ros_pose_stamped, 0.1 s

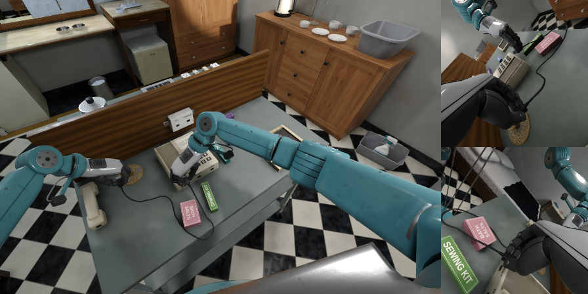R 459 2 87, 9 5 -100, -36 93 2, 10, tips 15 34 124, 24 60 126, 6 59 126. L 506 215 90, 14 4 -99, -27 96 0, 10, tips 16 -33 124, 24 -59 126, 8 -59 125. Base. Camera 103 -20 654, 62 -16 -77, -26 -97 0
right_pose: {position: {x: 0.4587, y: 0.0022, z: 0.0869}, orientation: {x: -0.183, y: 0.982, z: 0.017, w: 0.047}}
right_gripper: {position: 0.0104}
right_thumb: {thumb_x: 0.0154, thumb_y: 0.0340, thumb_z: 0.1244}
right_index: {index_x: 0.0240, index_y: 0.0596, index_z: 0.1256}
right_middle: {middle_x: 0.0062, middle_y: 0.0593, middle_z: 0.1260}
left_pose: {position: {x: 0.5060, y: 0.2153, z: 0.0901}, orientation: {x: -0.135, y: 0.988, z: 0.009, w: 0.070}}
left_gripper: {position: 0.0103}
left_thumb: {thumb_x: 0.0162, thumb_y: -0.0334, thumb_z: 0.1244}
left_index: {index_x: 0.0239, index_y: -0.0588, index_z: 0.1257}
left_middle: {middle_x: 0.0076, middle_y: -0.0586, middle_z: 0.1252}
base: {forward: 0.0000, left: 0.0000, turn_left: 0.000}

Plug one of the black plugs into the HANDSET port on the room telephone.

right_pose: {position: {x: 0.4979, y: 0.0093, z: 0.0869}, orientation: {x: -0.181, y: 0.982, z: 0.016, w: 0.048}}
right_gripper: {position: 0.0000}
right_thumb: {thumb_x: 0.0180, thumb_y: 0.0550, thumb_z: 0.1165}
right_index: {index_x: 0.0221, index_y: 0.0500, index_z: 0.1224}
right_middle: {middle_x: 0.0057, middle_y: 0.0489, middle_z: 0.1215}
left_pose: {position: {x: 0.5060, y: 0.2157, z: 0.0903}, orientation: {x: -0.135, y: 0.988, z: 0.009, w: 0.070}}
left_gripper: {position: 0.0000}
left_thumb: {thumb_x: 0.0189, thumb_y: -0.0559, thumb_z: 0.1156}
left_index: {index_x: 0.0219, index_y: -0.0475, index_z: 0.1211}
left_middle: {middle_x: 0.0063, middle_y: -0.0485, middle_z: 0.1202}
